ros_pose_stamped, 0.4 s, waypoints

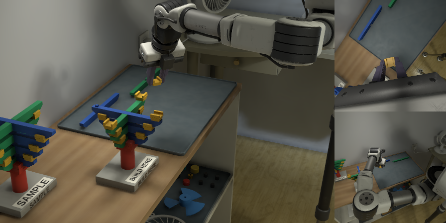R 684 -17 194, 17 -34 -93, -90 -44 0, 25. Base. Camera 647 1374 814, 0 -89 -46, -100 -1 1
pose: {position: {x: 0.6845, y: -0.0174, z: 0.1943}, orientation: {x: 0.832, y: -0.520, z: 0.164, w: 0.100}}
gripper: {position: 0.0251}
base: {forward: 0.0000, left: 0.0000, turn_left: 0.000}

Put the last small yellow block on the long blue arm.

pose: {position: {x: 0.7517, y: 0.0864, z: 0.2384}, orientation: {x: 0.930, y: -0.315, z: 0.181, w: 0.058}}
gripper: {position: 0.0001}
